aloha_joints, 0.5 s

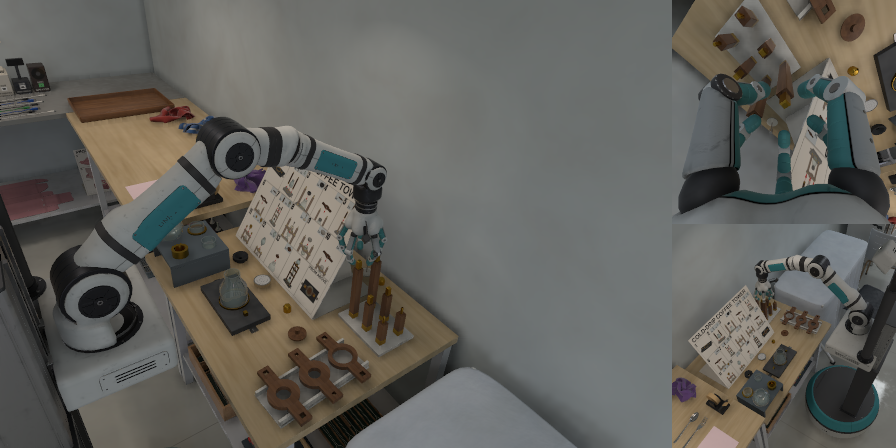R joints -1 48 69 0 63 -88, 728 18 255, 0 0 -100, 0 100 0, 63, tips 0 -39 147, 37 -12 147, 23 32 147, -23 32 147, -38 -13 147. Torso joints 700. Base. Camera 35 -762 1012, 51 67 -54, 82 -57 6
[-0.026, 0.831, 1.211, -0.002, 1.095, -1.544, 0.40, 0.000, -0.039, 0.147, 0.037, -0.012, 0.147, 0.023, 0.032, 0.147, -0.023, 0.032, 0.147, -0.038, -0.013, 0.147, 0.700, 0.000, 0.000, 0.000]

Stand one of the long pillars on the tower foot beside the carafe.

[-0.028, 0.908, 1.226, -0.003, 1.005, -1.533, 0.19, 0.000, -0.021, 0.147, 0.020, -0.006, 0.147, 0.013, 0.018, 0.147, -0.013, 0.017, 0.147, -0.021, -0.007, 0.147, 0.700, 0.000, 0.000, 0.000]
